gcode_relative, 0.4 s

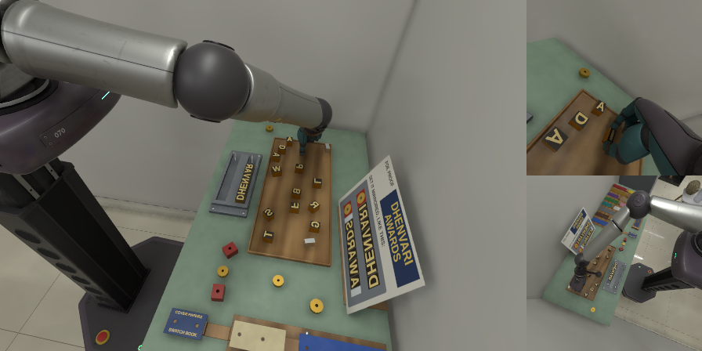R 531 382 29, -1 0 -100, -5 100 0, 11, tips 15 27 125, 15 63 126, 7 43 72, -10 40 64, -22 39 58. Base. Camera 546 -294 610, -14 67 -73, 98 22 1

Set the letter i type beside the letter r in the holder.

G91 G1 X-4.7 Y-2.9 Z33.4 A0.1 B-0.1 C3.0 S0.0
M100 (thumb) 0.0 1.4 -0.4
M100 (index) 0.4 -1.3 -0.2
M100 (middle) 0.1 0.3 -3.6
M100 (ring) 0.0 0.0 -2.1
M100 (little) 0.8 0.0 -2.7
